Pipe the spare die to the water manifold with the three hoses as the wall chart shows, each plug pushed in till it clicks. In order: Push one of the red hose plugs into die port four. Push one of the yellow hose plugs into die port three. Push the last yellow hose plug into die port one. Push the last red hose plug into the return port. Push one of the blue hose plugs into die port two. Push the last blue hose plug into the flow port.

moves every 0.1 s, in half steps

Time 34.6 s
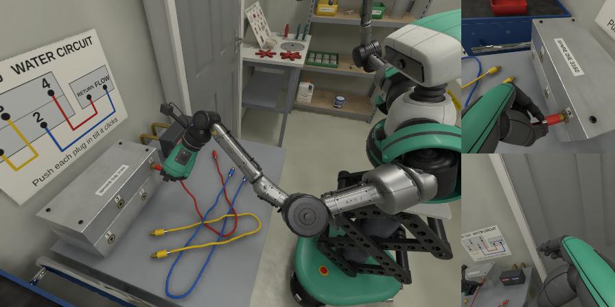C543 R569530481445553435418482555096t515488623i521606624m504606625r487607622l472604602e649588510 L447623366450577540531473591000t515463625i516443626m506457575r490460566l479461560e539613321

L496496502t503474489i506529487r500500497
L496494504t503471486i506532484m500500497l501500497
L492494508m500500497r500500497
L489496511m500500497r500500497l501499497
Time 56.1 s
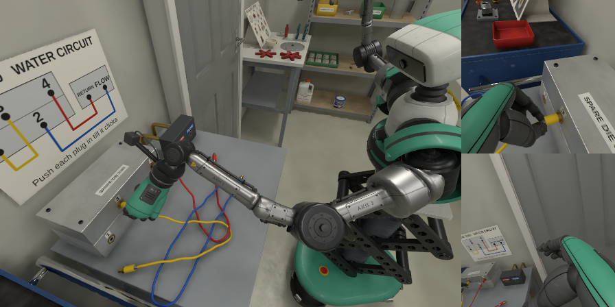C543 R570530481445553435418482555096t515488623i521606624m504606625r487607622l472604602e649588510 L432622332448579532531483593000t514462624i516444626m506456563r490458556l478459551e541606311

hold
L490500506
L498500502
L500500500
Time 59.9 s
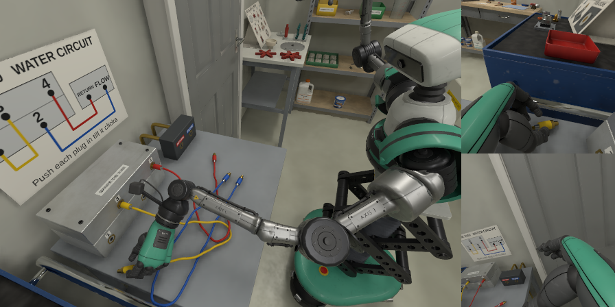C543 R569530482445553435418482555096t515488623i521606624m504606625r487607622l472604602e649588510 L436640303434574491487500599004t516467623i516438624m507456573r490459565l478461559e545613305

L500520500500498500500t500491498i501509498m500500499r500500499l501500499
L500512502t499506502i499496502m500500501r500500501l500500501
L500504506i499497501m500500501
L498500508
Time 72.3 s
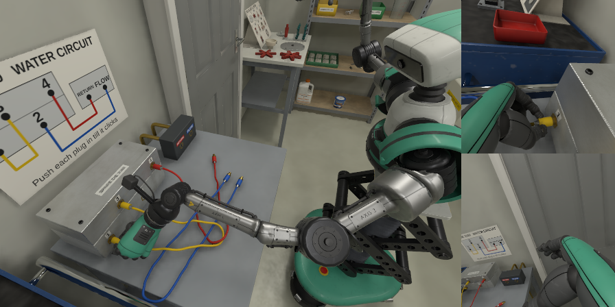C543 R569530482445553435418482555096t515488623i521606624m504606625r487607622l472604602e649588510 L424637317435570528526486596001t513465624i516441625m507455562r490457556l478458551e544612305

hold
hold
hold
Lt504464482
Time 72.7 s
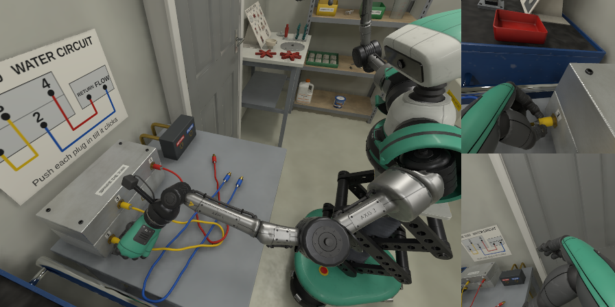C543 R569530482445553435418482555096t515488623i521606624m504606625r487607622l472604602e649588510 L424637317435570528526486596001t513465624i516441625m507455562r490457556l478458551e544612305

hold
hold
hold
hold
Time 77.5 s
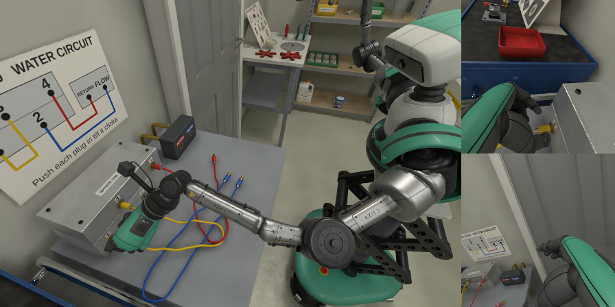C543 R569530482445553435418482555096t515488623i521606624m504606625r487607622l472604602e649588510 L427623316435571528527487595020t514477624i515429626m507456569r490459560l479460556e545609303

L527406511498518498500m500500505r500501505l500500503
L535420524498530498500m500500502r500501505l500500502
L542442538496536500500m500500502r500500502l500500502
L547464550494538500500m500500502r500500501
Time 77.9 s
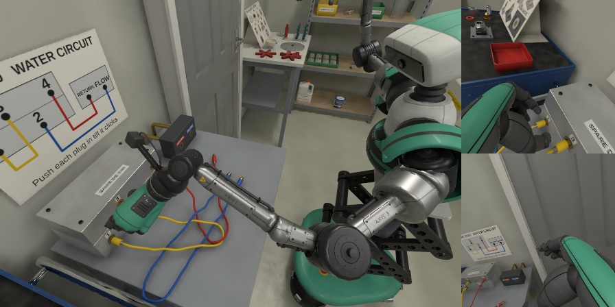C543 R569530482445553435418482555096t515488623i521606624m504606625r487607622l472604602e649588510 L435608322442572539547489588021t515478624i515429626m507456572r490460565l478461559e547604297

L553482559496538500500
L557490565496538500500e528496461
L560498573496538500500e528494463
L562506577496540500500
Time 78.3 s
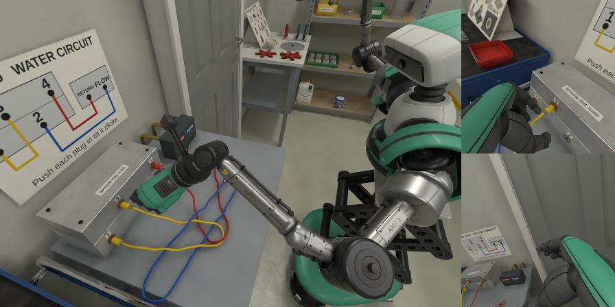C543 R569530482445553435418482555096t515488623i521606624m504606625r487607622l472604602e649588510 L447607337454573551568492573021t515478624i515429626m507456574r490460566l478461560e553604289

L564514581496540500500
L564518581496538502500
L564524583496536502500
L564528583498536502500
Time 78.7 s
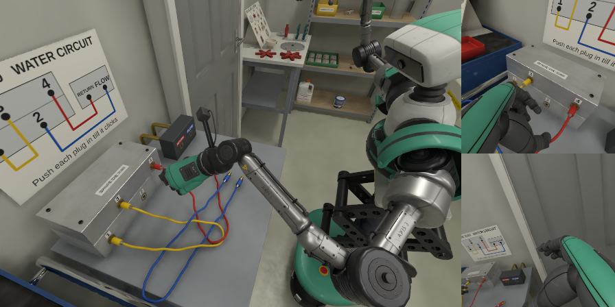C543 R569530482445553435418482555096t515488623i521606624m504606625r487607622l472604602e649588510 L461611354468574558585496552021t515478624i515429626m507456574r490460566l478461560e557604285

L562534583498536500500
L560536581498536502500
L558542579498534502500
L554546577498534502500e500512504
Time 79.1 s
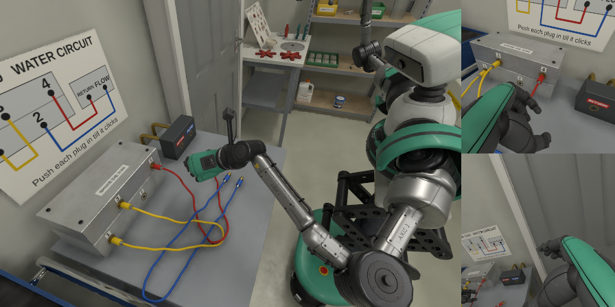C543 R569530482445553435418482555096t515488623i521606624m504606625r487607622l472604602e649588510 L474619371482575563595498530021t515478624i515429626m507456574r490460566l478461560e558606283

L550552576498534502500e498514506
L541556568498532504500e497518510
L529552551498522502500
L514538531
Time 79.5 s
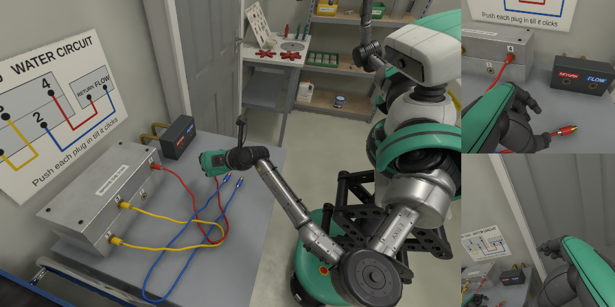C543 R569530482445553435418482555096t515488623i521606624m504606625r487607622l472604602e649588510 L482630384493576565599500511021t515478624i515429626m507456574r490460566l478461560e558610285

L505520516500502500500
hold
hold
L500500498
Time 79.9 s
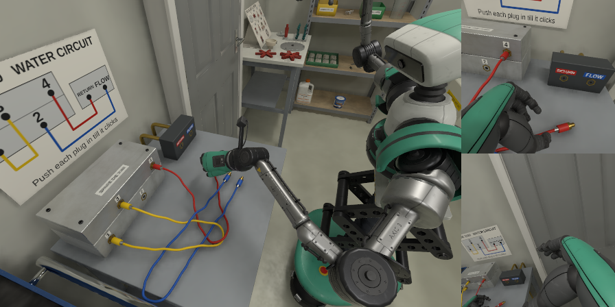C543 R569530482445553435418482555096t515488623i521606624m504606625r487607622l472604602e649587510 L482632385493576565599500511021t515478624i515429626m507456574r490460566l478461560e557611287

L500500500
L501506510
L499514522
L498522532
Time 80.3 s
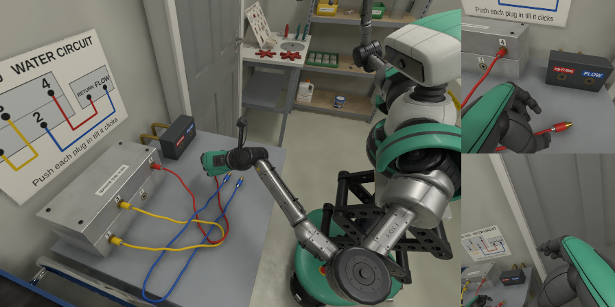C543 R569530481445553435418482555096t515488623i521606624m504606625r487607622l472604602e649588510 L482634388493576565599500511021t515478624i515429626m507456574r490460566l478461560e556613288

L496526538
L498530538
L498532532
L499530524
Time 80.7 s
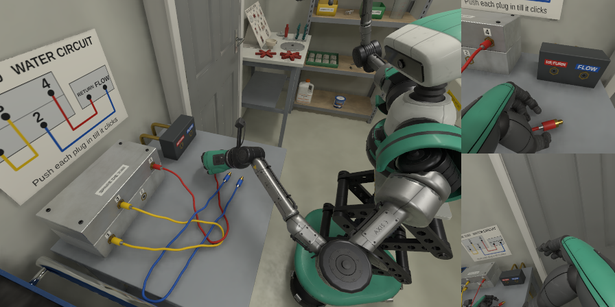C543 R569530482445553435418482555096t515488623i521606624m504606625r487607622l472604602e649588510 L482640396493576565599500511021t515478624i515429626m507456574r490460566l478461560e554618294

L499530518
L499524512
L500516506
L500508500
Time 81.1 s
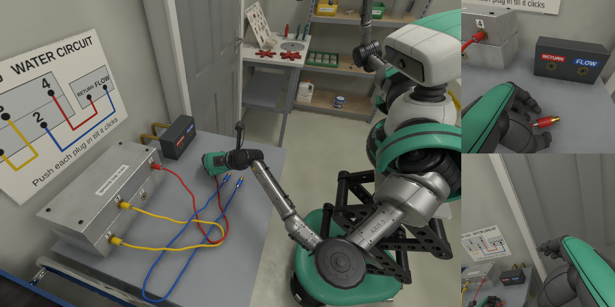C543 R569530481445553435418482555096t515488623i521606624m504606625r487607622l472604602e649587510 L481644398493576565599500511020t516478624i516428626m507456574r490460566l478461560e553621297

hold
L500508500i499501499
hold
Lt498499500i499503499
L500506500t499496500i500504500
L500504500
Lt499495500i500504500
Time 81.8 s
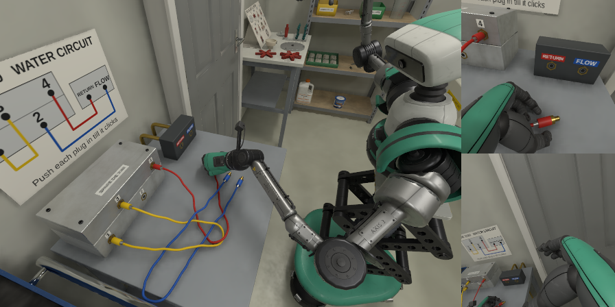C543 R569530482445553435418482555096t515488623i521606624m504606625r487607622l472604602e649588510 L481644398493576565599500511017t517476624i515431625m507456574r490460566l478461560e554621297

Lt499496500i500505500
Lt498496500
Lt498496500i500505500
Lt498495500i500505500
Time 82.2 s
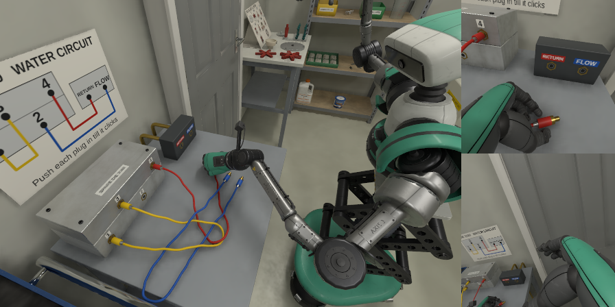C543 R569530482445553435418482555096t515488623i521606624m504606625r487607622l472604602e649588510 L481644398493576565599500511011t517472625i516435626m507456574r490460566l478461560e553621297

Li500505500
Lt498495500i500505500
Lt498495500i500506500
L500500500t498494500i500506500
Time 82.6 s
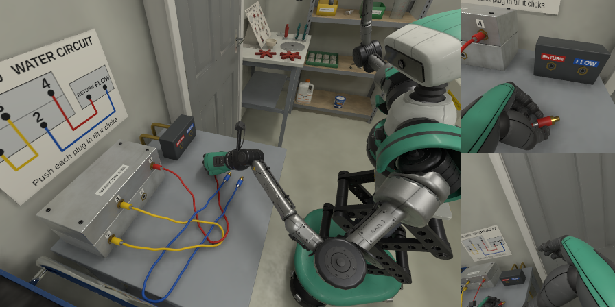C543 R569530482445553435418482555096t515488623i521606624m504606625r487607622l472604602e649588510 L481644398493576565599500511005t517468625i516440626m507456574r490460566l478461560e553621297

L500494500t499496498i501505498
L500492500t500489496i502511496m500500498r500500498l501500498
Lt501485494i503515494m500500497r500500497
Lt501489497i501509497l501500497
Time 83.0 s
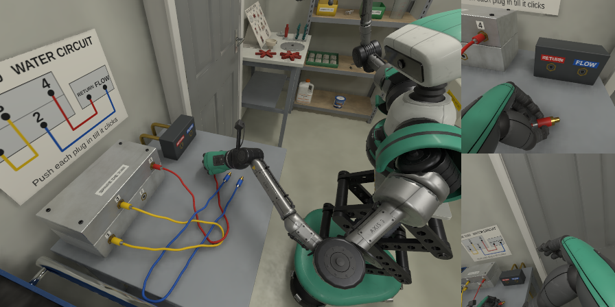C543 R569530482445553435418482555096t515488623i521606624m504606625r487607622l472604602e649588510 L481643398493576565599500511003t516467624i516441626m507456572r490460564l479461558e553621297

Lt501491497m500500497r500500497
Lt501490497m500500497r500500497l500500498
L501498516500502500500t501489497i502511496m500500497l500500498
L500496536m500500497r500500497l500500498
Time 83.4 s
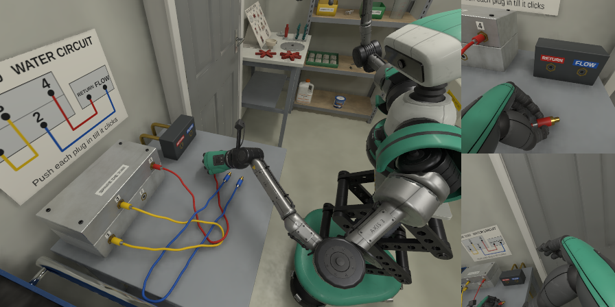C543 R569530481445553435418482555096t515488623i521606624m504606625r487607622l472604602e649587510 L481643399493576565599500511003t516467624i516441626m507456569r490460561l479460555e553621298

L499496554m500500497l500499498e478512543
L499496564500502500500e477512553
L500498570m500500497r500499498l500499498e477512559
L500496572t502487496m500500497l500499498
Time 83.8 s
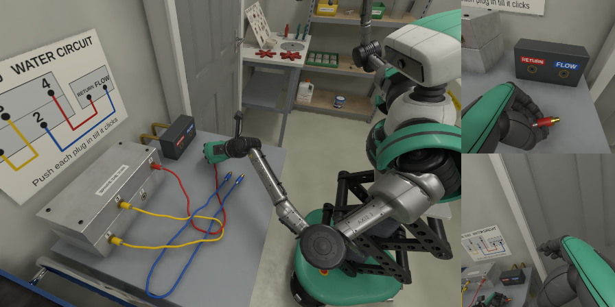C543 R569530482445553435418482555096t515488623i521606624m504606625r487607622l472604602e649587510 L481642411494576565600500509003t516467624i516441625m507456566r490460559l479459553e548624308

L500498570t502488497r500499498
L500498570m500499498l500499498
L499500560r499499499
L500498548
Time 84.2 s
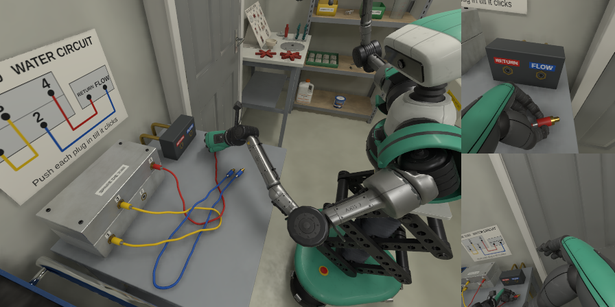C543 R569530482445553435418482555096t515488623i521606624m504606625r487607622l472604602e649588510 L481642426494576565600500509004t516467625i516441625m507455563r490459557l478458551e545626321

L497496518502492500500r499499499
L492496490502482498500
L489494475502472498500
L489494473502466498500
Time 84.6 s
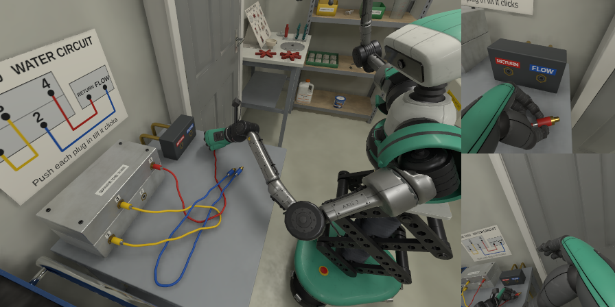C543 R569530481445553435418482555096t515488623i521606624m504606625r487607622l472604602e649588510 L479641425486575564597498523004t516467625i516441625m507455563r490458556l478458551e545627325

L487494473502462496500t502487496i502513496r500499500e499500510
L487494475502462496500t502484494i502515494e497496514
L487494477502462496500t503482493i503518493
L489494479502462496500t503480492i504520492
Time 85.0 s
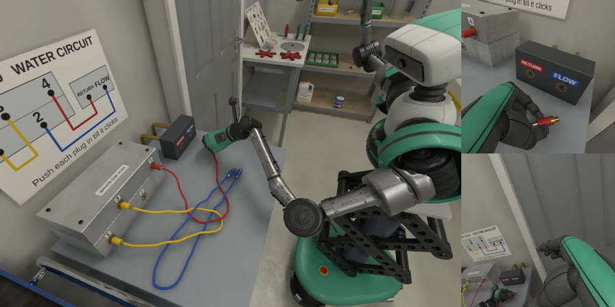C543 R569530482445553435418482555096t515488623i521606624m504606625r487607622l472604602e650587510 L476640420473575560589495546003t516466624i516441625m507455563r490457556l478458551e544627327

L489494479502462496500t503478491i504522491
L487494481502462498500t503477491i503523490
L485494483504462498500
L485496483504464498500i500524489
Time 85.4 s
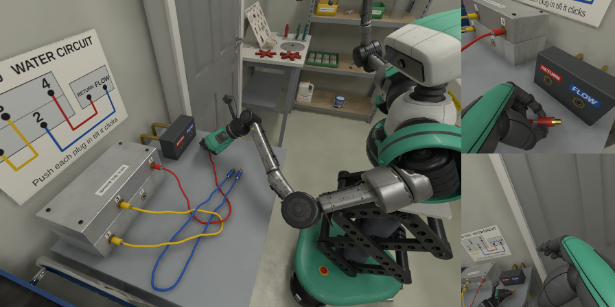C543 R569530482445553435418482555096t515488623i521606624m504606625r487607622l472604602e650587510 L472639416459574553573492568002t515465624i522442626m507455563r490457556l478458551e544627334

L485496483504464498500t505480493i498522490
L485496483502462498500t507485495i497517493e494488534
L483494483502462498500
L479494483504462498500t507484495i501516494
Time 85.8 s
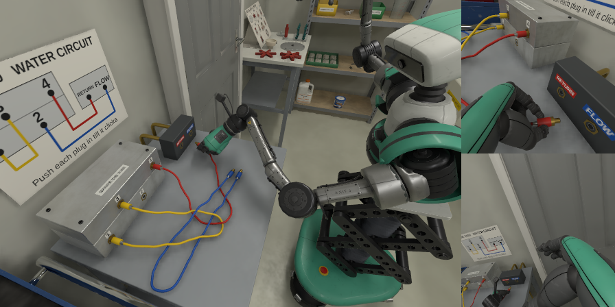C543 R569530482445553435418482555096t515488623i521606624m504606625r487607622l472604602e649588510 L468638412447574542552490585003t517466624i517441626m507455563r490457556l478458551e543625341

L477494485504464498500t504489497i500510497r500499499
L475494485504464500500
L475494487502472500500t502488496i501513495
L477496489502484500500t502491497i502511496
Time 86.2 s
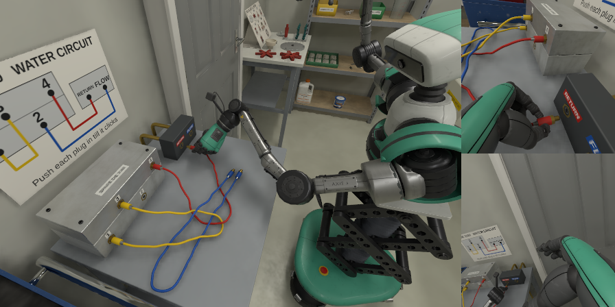C543 R569530482445553435418482555096t515488623i521606624m504606625r487607622l472604602e649588510 L463637408439574530530487594003t518465624i515440626m507455563r490457555l478458550e543622349

L484496493502494500500
L494498496500498500500
Lt501490497
hold
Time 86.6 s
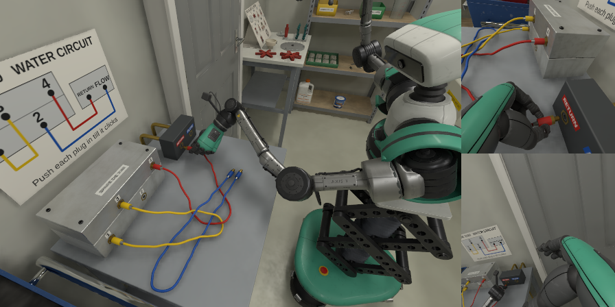C543 R569530481445553435418482555096t515488623i521606624m504606625r487607622l472604602e649588510 L461637407438574528527486595003t518466624i516441626m507455563r490457555l478458550e543621350

hold
L498498500
L496494502
L494492504
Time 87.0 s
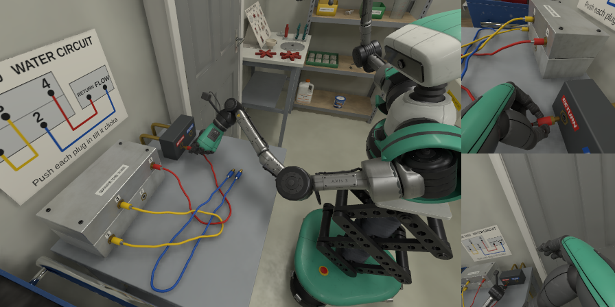C543 R569530482445553435418482555096t515488623i521606624m504606625r487607622l472604602e649588510 L460637407438574528527486595003t518466624i516441626m507455563r490457555l478458550e542621351

L494494504
L492498504
L492500502
L494498502
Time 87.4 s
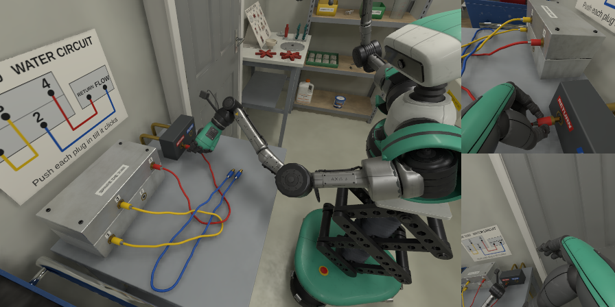C543 R569530482445553435418482555096t515488623i521606624m504606625r487607622l472604602e649588510 L459636408438574528527486595003t518466624i516440626m507455563r490457555l478458550e542619352

L494498502
L494498502
L494500502
Lt502488496i502514495
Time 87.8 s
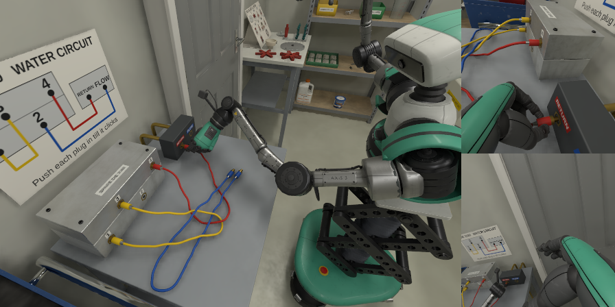C543 R569530481445553435418482555096t515488623i521606624m504606625r487607622l472604602e649588510 L458636408438574528527486595003t517466624i516440626m507455563r490457555l478458550e542619353

Lt502486495i502517494
L498498502t503484495i503519493
Lt503482493i504521491
Lt503479492i504523490
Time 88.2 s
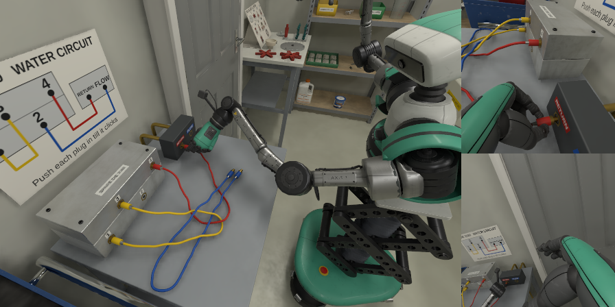C543 R569530481445553435418482555096t515488623i521606624m504606625r487607622l472604602e649588510 L458636408438574528527486595002t517465624i516441626m507455563r490457555l478458550e542619353

Li505524489
Lt503479492i503525489
hold
Lt504481493i504521491
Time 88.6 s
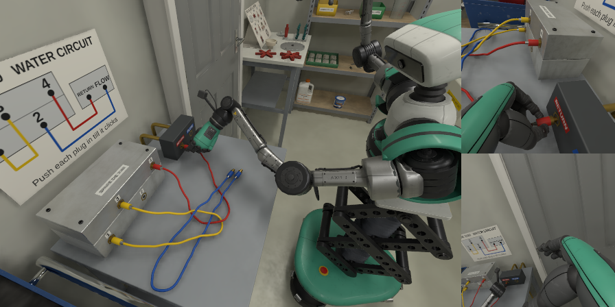C543 R569530482445553435418482555096t515488623i521606624m504606625r487607622l472604602e649588510 L457636409438574528527486595002t517465624i516441625m507455563r490457555l478458550e542618353

Lt504480492i504522490
Lt504478492i505524490
Lt503476490i504527488
L498498504500502498500t503474489i502529486
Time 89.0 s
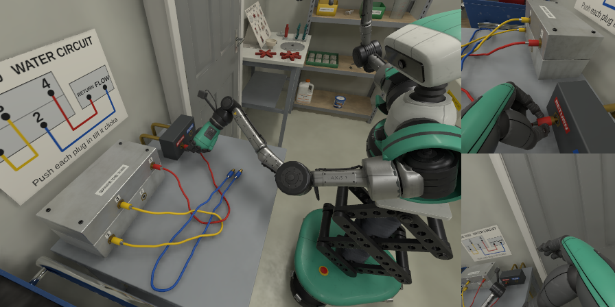C543 R569530481445553435418482555096t515488623i521606624m504606625r487607622l472604602e649588510 L457636409438573528527486595002t517465624i516441625m507455563r490457555l478458550e542618353

L498498502498502494500t504473488i506528486
L496496500498502494500
L494496500498502494500
L494500502500502496500
